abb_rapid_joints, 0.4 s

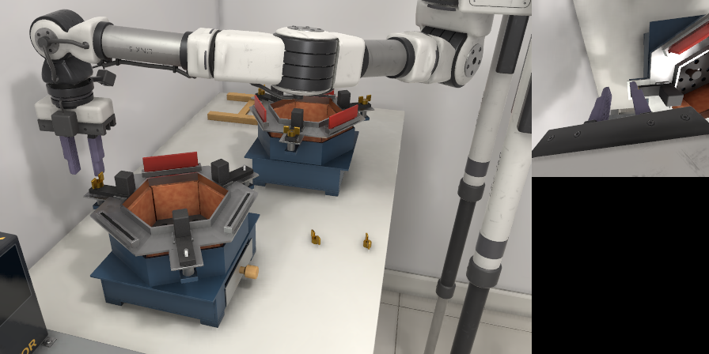R joints -59 99 92 54 82 93 87, 811 350 965, 1 1 -100, -99 -12 -1, 34. Torso joints 627. Base. Camera 306 975 1369, 25 -83 -50, -96 -28 0
MoveAbsJ [-58.9,98.7,91.7,54.4,82.2,93.2,87.4], vmax, fine, tool0;
g_MoveTo 33.5;
Set_torso [626.8];
Set_base [0.0,0.0,0.0];

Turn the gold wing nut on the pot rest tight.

MoveAbsJ [-63.0,98.8,91.9,55.2,81.6,93.0,76.4], vmax, fine, tool0;
g_MoveTo 33.8;
Set_base [-0.2,-0.1,0.0];
